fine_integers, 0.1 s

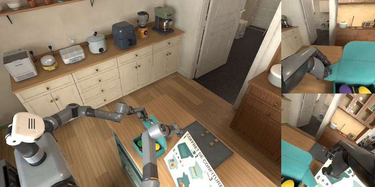R 699 -173 278, 16 11 -98, 98 -16 14, 35, tips 16 21 123, 26 73 124, 6 73 124, -15 73 121. L 689 75 189, 18 -54 -82, -95 -32 0, 0, tips 16 -38 123, 24 -51 124, 6 -53 123, -13 -52 121. Base. Camera 212 -571 1162, 43 61 -66, 79 -61 -5
69904,-17313,27787,23568,20232,2931,3545,1624,2110,12314,2589,7284,12443,560,7326,12444,-1493,7307,12055,68942,7458,18922,21957,-15709,6939,0,1636,-3787,12306,2387,-5140,12444,560,-5253,12305,-1299,-5188,12133,0,0,0

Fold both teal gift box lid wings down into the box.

71260,-16471,28629,22309,20793,1785,3539,1635,2172,12316,2614,7290,12449,560,7367,12467,-1491,7276,12050,68934,7401,18910,21942,-15698,6914,0,1955,-6136,11298,2286,-3838,11851,560,-4825,12080,-1300,-4499,11835,1,0,-4
